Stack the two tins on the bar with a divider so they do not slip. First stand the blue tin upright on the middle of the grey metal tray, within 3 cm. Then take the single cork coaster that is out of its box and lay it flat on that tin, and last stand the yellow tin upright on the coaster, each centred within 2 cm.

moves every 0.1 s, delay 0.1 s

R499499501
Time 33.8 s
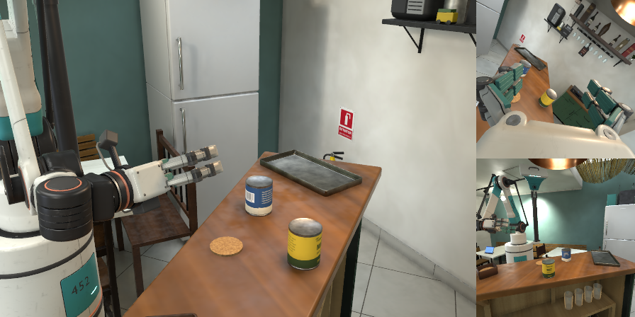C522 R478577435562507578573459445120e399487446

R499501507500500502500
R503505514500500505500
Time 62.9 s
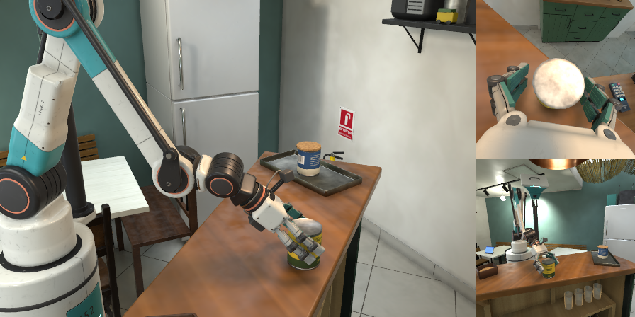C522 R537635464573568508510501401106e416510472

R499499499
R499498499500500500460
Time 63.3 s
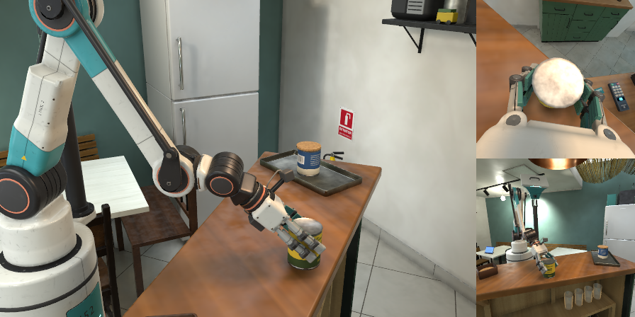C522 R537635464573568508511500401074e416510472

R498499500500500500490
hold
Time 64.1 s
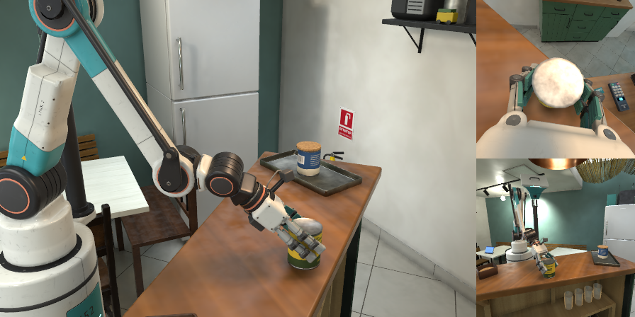C522 R537635464573568508511500401074e416510472

R504478518500497500500
R508476528500495499500
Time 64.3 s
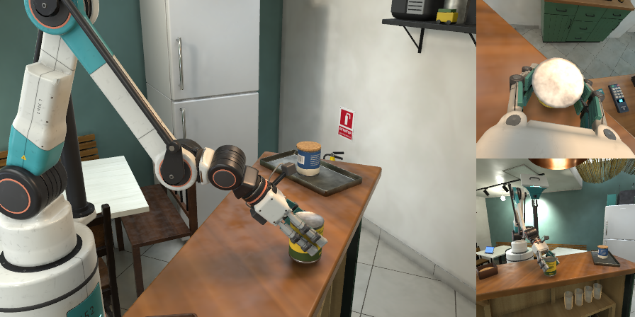C522 R538631467572569509513500401074e414509473

R511478538500493499500
R514481543501492499500
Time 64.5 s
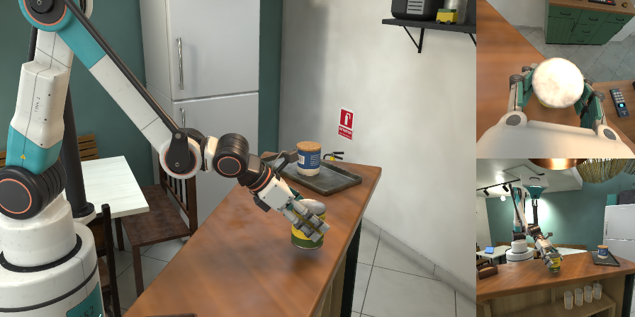C522 R541626474572569512517499401074e410507475

R514483545501492499500
R513484546501491499500
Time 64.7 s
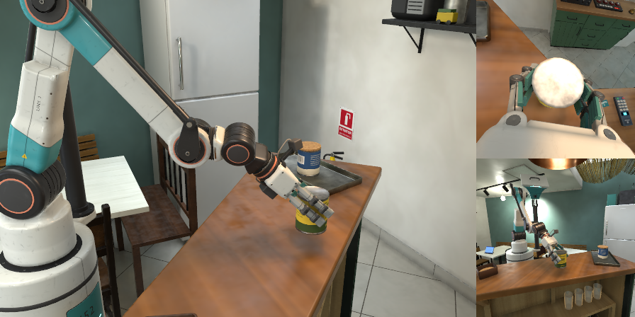C522 R544622484571568516523500403074e410507477

R512484547501491500500
R511484547501492500500
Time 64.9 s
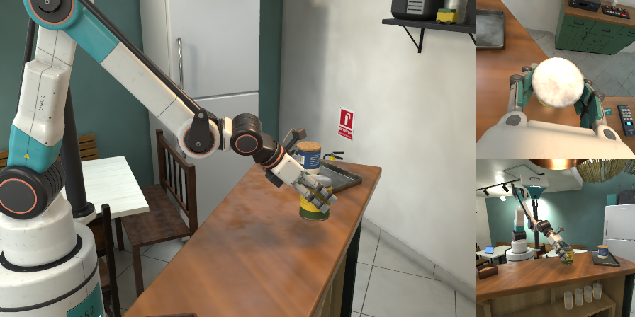C522 R548619495570568521529500404074e410507479

R511484547500492499500
R510484547500492499500
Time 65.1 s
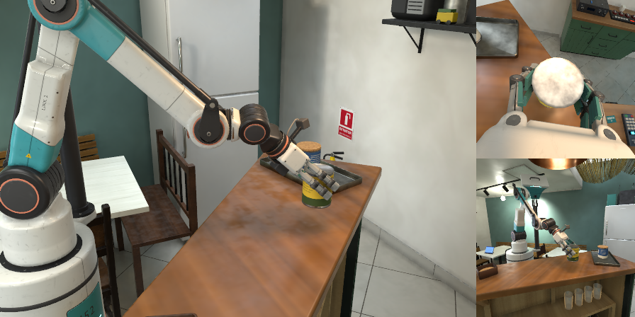C522 R551616506568569525535500406074e411507481

R509484547501492499500
R508485547501493499500
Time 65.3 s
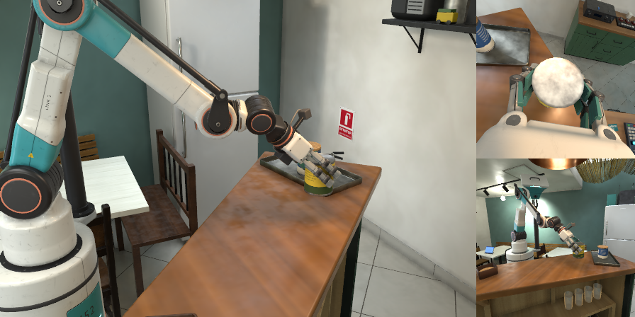C522 R553613516567569529540499408074e412508483

R506485548501493500500
R505485548501492500500
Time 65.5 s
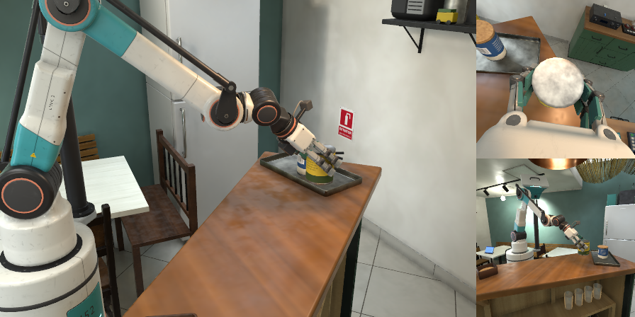C522 R555610527565568533545500411074e413508486

R504485548501492499500
R503485549501493499500
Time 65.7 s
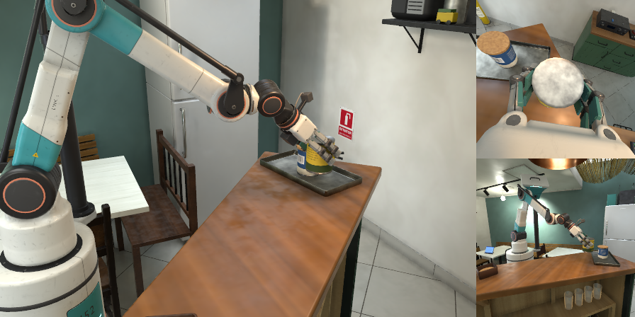C522 R557608538563569537550500414074e415509488

R501486549500493500500
R501487549500493500500
